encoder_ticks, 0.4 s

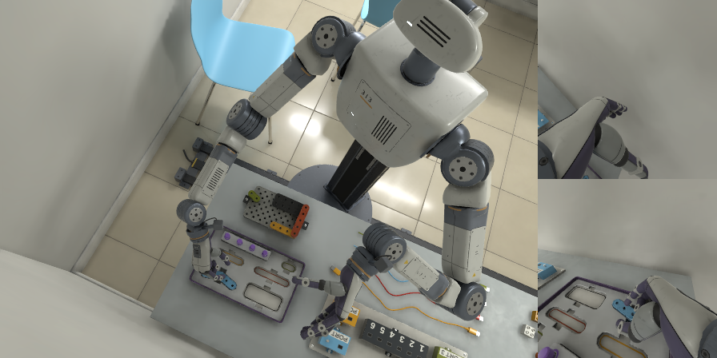R joints 43 12 -44 48 86 -51 -18, 623 -6 58, -33 56 -77, 86 51 0, 15, tips 16 25 124, 15 69 126, 6 43 74, -10 40 66, -22 39 59. L joints 35 45 -28 136 13 -87 149, 568 214 441, 82 -53 -19, -45 -82 35, 96, tips 15 12 123, 21 -106 124, 4 -106 125, -13 -107 122, -28 -104 102. Torso joints 809. Base. Camera 695 161 1312, -28 -23 -93, -76 65 7
2536,2183,1551,2595,3031,1463,1844,15,16,25,124,15,69,126,6,43,74,-10,40,66,-22,39,59,2450,2559,1735,3595,2195,1058,3748,96,15,12,123,21,-106,124,4,-106,125,-13,-107,122,-28,-104,102,809,0,0,2048

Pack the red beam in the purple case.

2534,2211,1514,2668,3087,1324,1759,21,16,21,124,15,72,126,6,44,75,-10,40,66,-21,40,59,2448,2559,1734,3594,2193,1059,3749,96,15,12,123,21,-106,124,4,-106,125,-13,-107,122,-28,-104,102,810,0,0,2048
